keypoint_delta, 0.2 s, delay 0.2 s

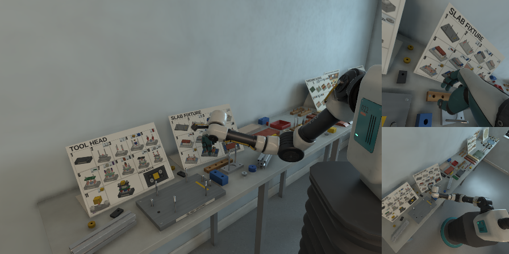R 63 535 1097, 0 100 2, -25 -2 97, 28, tips 15 25 125, 24 68 125, 7 68 125, -10 40 66, -22 39 59. Base. Camera 664, -1 35 94, 100 4 0

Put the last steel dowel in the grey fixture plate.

R569521565496499500504501493t500500500i500500500m500499500r500500500l500500499 B500500500
